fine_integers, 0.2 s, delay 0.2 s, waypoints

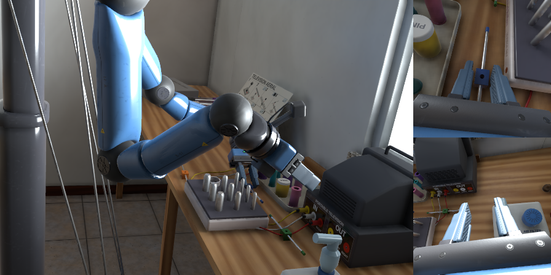R 428 -439 284, 82 7 -57, 9 -100 0, 40. L 566 70 28, 0 -80 -61, -100 -1 0, 31. Base. Camera -41 -1144 610, 32 89 -31, 95 -30 12
42797,-43851,28359,-27479,-1185,-14309,3996,56610,6968,2767,16760,-16647,8307,3077,0,0,0

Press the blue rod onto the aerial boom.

42795,-43851,28363,-27479,-1186,-14310,3996,56620,6971,2790,16861,-16563,8315,0,9,-17,-4
